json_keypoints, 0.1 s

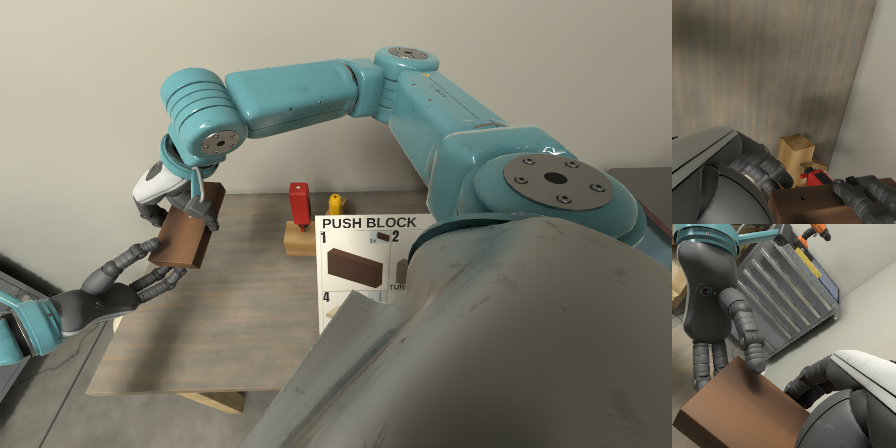R 455 -163 294, 7 -10 -99, 87 49 1, 64, tips 15 6 124, 21 85 125, 4 85 125. L 447 -105 280, -12 -98 18, -12 19 97, 49, tips 16 -16 124, 21 -79 126, 4 -82 125. Base. Head -55 49. Camera 90 -64 629, 37 -54 -76, -82 -57 0
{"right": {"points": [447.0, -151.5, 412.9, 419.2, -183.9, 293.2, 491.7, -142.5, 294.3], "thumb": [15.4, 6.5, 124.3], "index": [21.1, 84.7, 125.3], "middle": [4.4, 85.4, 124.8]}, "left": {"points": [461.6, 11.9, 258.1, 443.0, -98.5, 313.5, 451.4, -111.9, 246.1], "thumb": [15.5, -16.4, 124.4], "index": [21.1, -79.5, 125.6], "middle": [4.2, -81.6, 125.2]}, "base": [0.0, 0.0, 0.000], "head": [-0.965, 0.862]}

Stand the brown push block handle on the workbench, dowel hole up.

{"right": {"points": [447.0, -151.6, 413.4, 425.6, -180.2, 293.8, 485.2, -146.2, 294.7], "thumb": [17.9, 41.4, 118.3], "index": [20.3, 61.5, 122.2], "middle": [4.1, 72.6, 122.7]}, "left": {"points": [460.2, 4.0, 259.1, 441.6, -106.2, 315.7, 450.3, -120.2, 245.6], "thumb": [14.8, -13.5, 124.2], "index": [21.1, -81.0, 125.6], "middle": [4.2, -80.0, 125.2]}}
